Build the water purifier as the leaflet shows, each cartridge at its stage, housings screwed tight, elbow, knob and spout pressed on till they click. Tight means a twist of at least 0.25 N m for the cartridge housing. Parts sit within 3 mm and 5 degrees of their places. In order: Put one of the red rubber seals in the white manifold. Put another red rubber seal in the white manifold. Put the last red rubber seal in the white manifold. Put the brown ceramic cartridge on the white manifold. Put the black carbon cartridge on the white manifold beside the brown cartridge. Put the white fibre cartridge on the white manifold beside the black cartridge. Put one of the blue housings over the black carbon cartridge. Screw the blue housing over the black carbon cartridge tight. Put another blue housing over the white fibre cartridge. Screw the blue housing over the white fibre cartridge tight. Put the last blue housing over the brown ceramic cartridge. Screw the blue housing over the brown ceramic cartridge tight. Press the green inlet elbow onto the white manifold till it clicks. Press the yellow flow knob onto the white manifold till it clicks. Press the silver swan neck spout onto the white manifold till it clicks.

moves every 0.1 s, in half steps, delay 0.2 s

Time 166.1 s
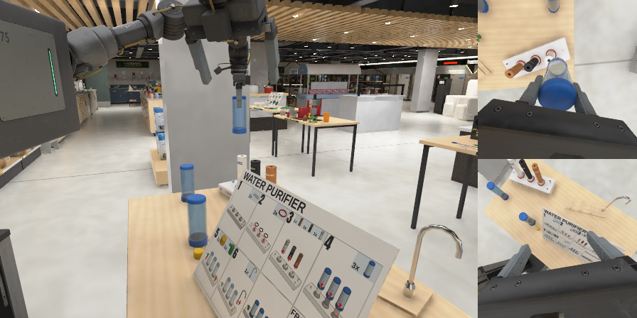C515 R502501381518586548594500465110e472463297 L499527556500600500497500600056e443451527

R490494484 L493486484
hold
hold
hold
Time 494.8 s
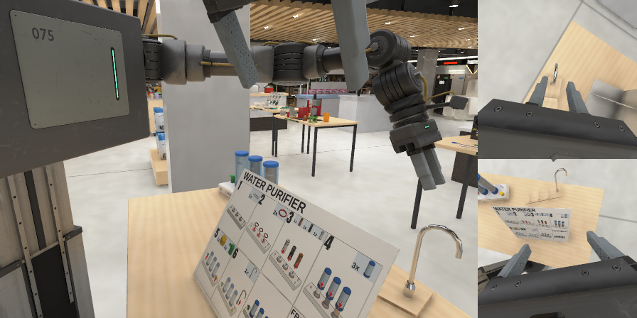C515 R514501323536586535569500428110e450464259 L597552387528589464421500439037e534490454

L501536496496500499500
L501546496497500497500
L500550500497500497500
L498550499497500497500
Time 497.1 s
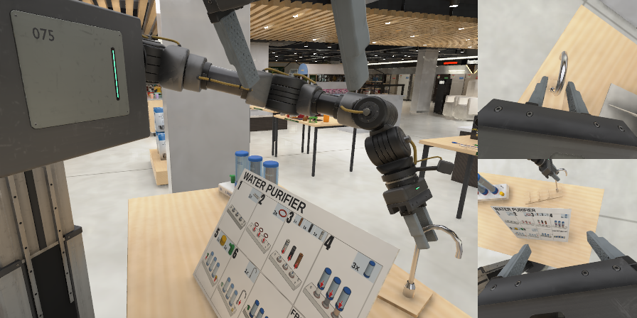C515 R514501323536586535569500428110e450464259 L599584386532587462423500436037e532510453

L498500499
L498500499500500500463
hold
hold
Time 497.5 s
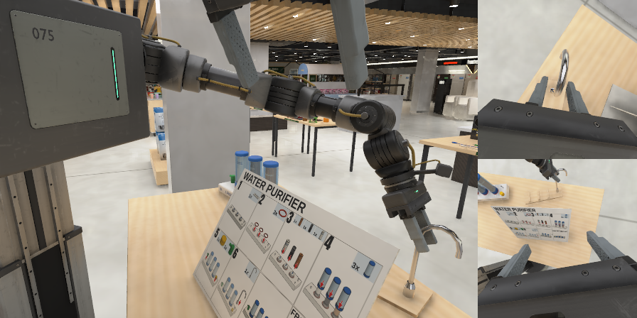C515 R514501323536586535569500428110e450464259 L599585386532586461423500436037e531511453

hold
hold
hold
hold
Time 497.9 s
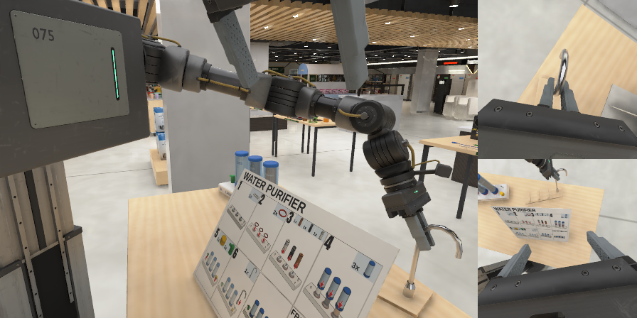C515 R514501323536586535569500428110e450464259 L598585386532586461423500436010e531511453

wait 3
L500492500
L500482500
L500464500
L499452502
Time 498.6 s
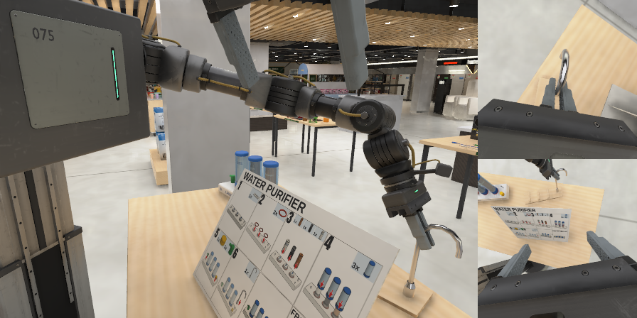C515 R514501323536586535569500428110e450464259 L598584386532586462423500436009e531511453

L495440509
L490440520500502500500
L479448542
L468464564499502502500
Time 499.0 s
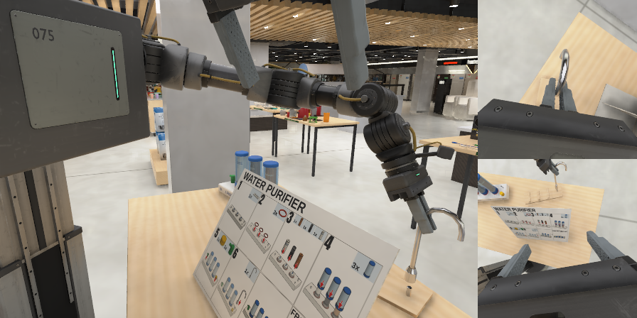C515 R514501323536586535569500428110e450464259 L598574387533586462423500436009e532506456

L455480587499504502500
L446494603
L441500614500506500500
L439502619
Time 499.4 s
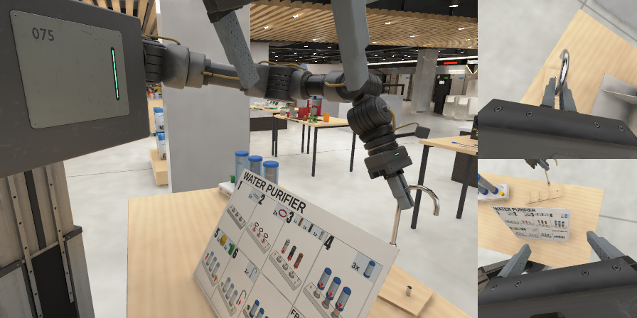C515 R514501323536586535569500428110e450464259 L591568401532586461422500437009e531503472

L438502615498506499500
L438502615
L438504615499506502500
L439502617
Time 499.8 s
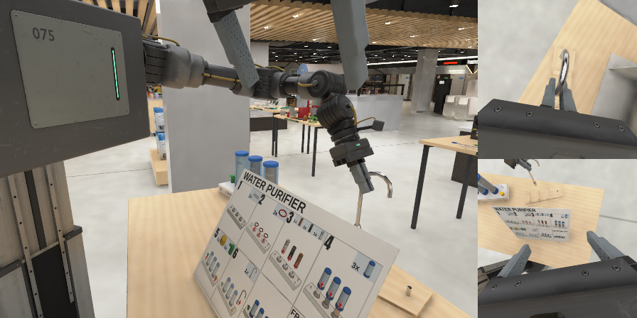C515 R514501323536586535569500428110e450464259 L579568424531586460420501440009e521503498

L439502617499504502500
L439502617498504499500
L440502616498506499500
L441502614
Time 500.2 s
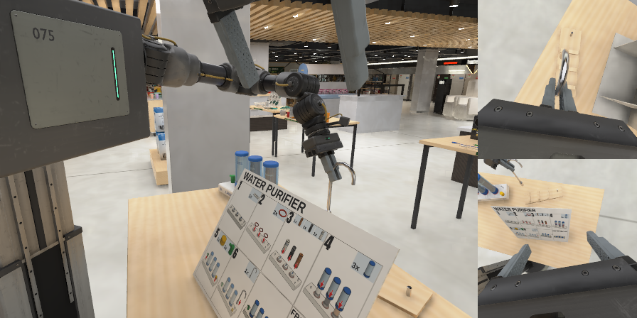C515 R514501323536586535569500428110e450464259 L566568448530586459419500442009e506500519

L438502615500504500500
L441500612500506500500
L448500601
L457500585498504499500
